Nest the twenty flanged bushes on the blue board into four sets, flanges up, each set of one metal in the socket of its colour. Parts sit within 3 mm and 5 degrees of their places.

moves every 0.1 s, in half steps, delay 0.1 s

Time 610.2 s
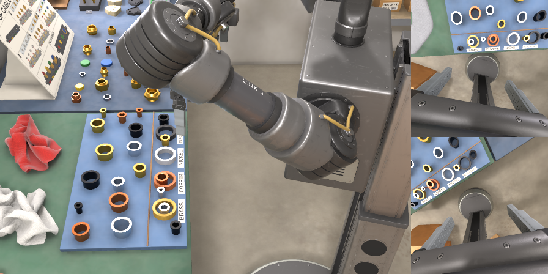C540 R512681550500600500524500597110e536598608 L494682482500600500524500597110e485600420

hold
R500496500 L500496500
R500486500e500488500 L500486500e500488500
R500474500e500474500 L500474500e500472500
R502460499e500460500 L500460500e500460500
R502450499e502454499 L502450499e502454499
R502446499e504450500 L503446501e503450498
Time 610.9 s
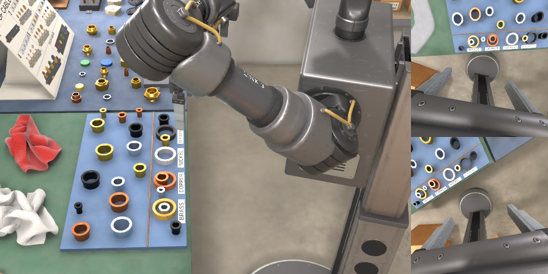C540 R512676550500600500524500597110e536594608 L494677482500600500525500597110e485595420

R500448500e504452500 L500448500e503450498
R500452500e502454499 L500452500e502454499
R498458501e498456501 L500458500e498458501
R500460500e498456501 L500460500e498458501
R500456500e500456500 L500456500e498456501
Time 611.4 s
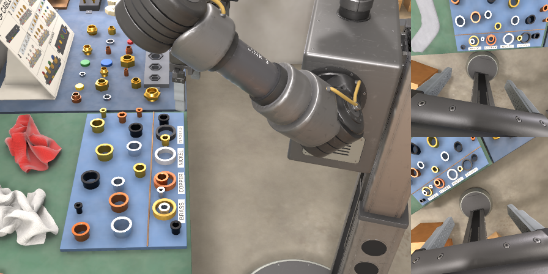C540 R512664550500600500524500597110e537582608 L494665482500600500525500597110e486584420

R500454500e500456500 L500454500e500454500
R500456500e500456500 L502456499e500456500
R500456500e500456500 L500456500e500456500
R500456500e500456500 L500456500e500456500
R500456500e498456501 L500456500e498456501
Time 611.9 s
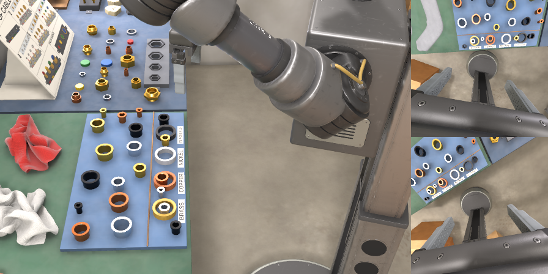C540 R512653550500600500524500597110e537571608 L494654482500600500525500597110e486573420

R500456500e498454501 L500456500e498454501
R502458499e497456499 L500458500e498456501
R502464499e496460500 L500464500e497460502
R502476499e494470501 L500476500e495470503
R500490500
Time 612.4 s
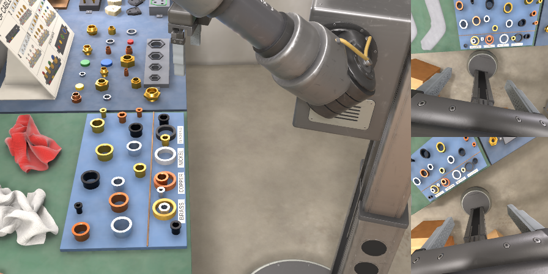C540 R513642550500600500524500597110e536560608 L494643482500600500525500597110e486562420

L500498500
hold
hold
hold
B500500501
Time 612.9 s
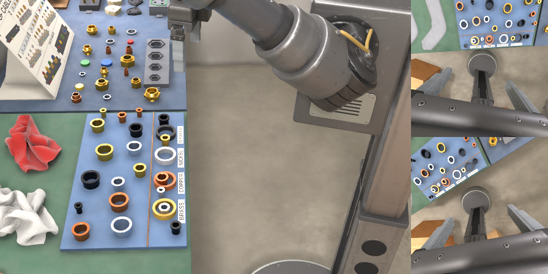C540 R512641550500600500524500597110e535558608 L494642482500600500525500597110e485560420

R500498500 B500500506
B499500516
B498500528
B497500539
L501498495 B497500548
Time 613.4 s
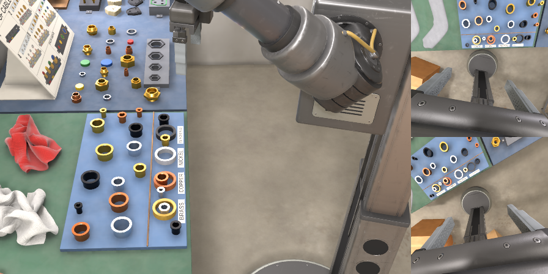C540 R510641547500600500520500598110e531558605 L495642478500600500521500598110e488560416

R501498495 L501498495 B497500557
B496500565
R499500498 L501500497 B496500571
B495500577
B495500581
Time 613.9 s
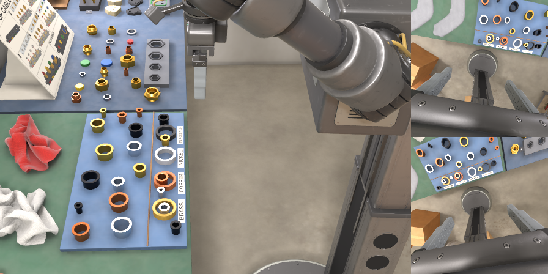C540 R503641531500600500502500600110e511558590 L501642460500600500502500600110e509560396

B495500582
B495500584
B495500583
B495500581
B496500577
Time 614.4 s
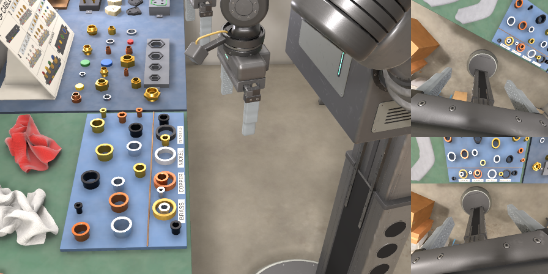C540 R499641500500600500470500595110e488558562 L519642433500600500470500595110e543560376

B496500571
B496500564
B496500557
B497500548
B497500539
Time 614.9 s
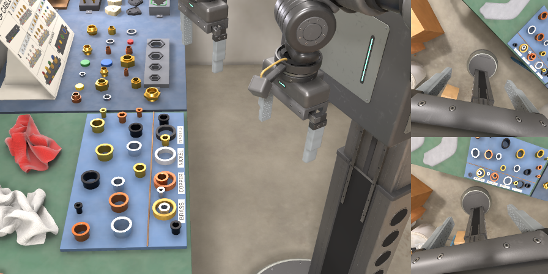C540 R502641477500600500447500585110e476558534 L538642416500600500448500585110e576560368

L498500504 B498500527
R499500503 B499500516
R498500504
L497498502
hold
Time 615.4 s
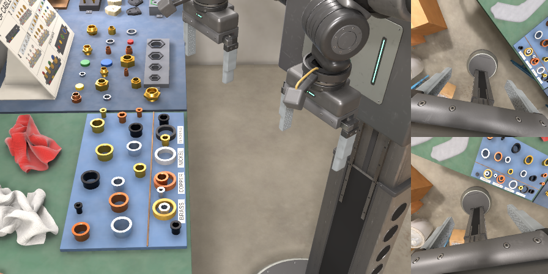C540 R504641469500600500440500580110e474558524 L546642412500600500440500580110e588560367

hold
hold
L502500499
hold
hold
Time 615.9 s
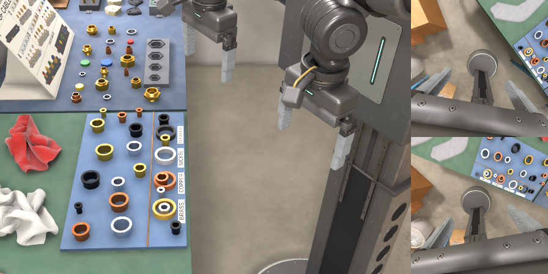C540 R504641470500600500440500580110e474558524 L545642412500600500440500580110e587560367

R496508500500504500460
R492518498500512500460
R486530492500522500460
R478538487500532500500
R473546486500538500468
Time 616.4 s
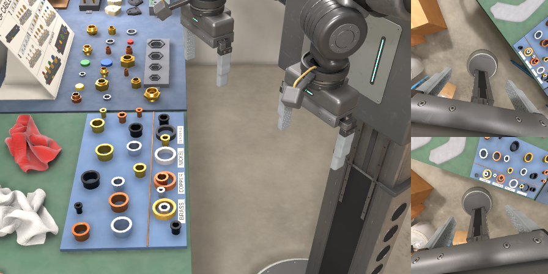C540 R503644469500600500446500584096e472560523 L545642413500600500440500580110e587560367

R471550487500540500500
R469554488500540500500
R469558488500540500500
R470562490500540500500
R470566490498540501500e480542482
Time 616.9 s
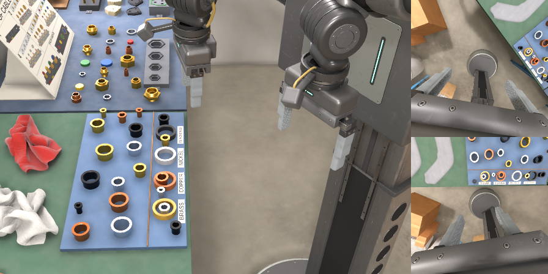C540 R496655466500600500474500597064e466570518 L545642412500600500440500580110e587560367

R470570490498540501500
R469572488498540501500
R470572490500540500500
R469572491500540500500
R469576491500540500500
